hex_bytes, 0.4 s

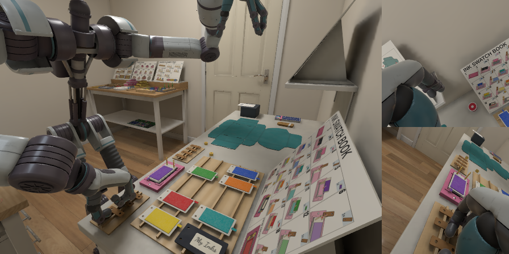R -215 395 392, 0 100 1, 57 -1 82, 12, tips 24 33 133, 27 77 135, 8 54 93. L 168 -84 717, 0 100 0, -84 0 54, 119, tips 22 14 152, 30 -130 154, 6 -130 154. Base. Camera 412, -1 36 93, 100 2 0

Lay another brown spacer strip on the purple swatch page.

8007FF83C800800800FBB80283F80280E7B2801800800800800800800800800800000800800800800800800800800800800800800
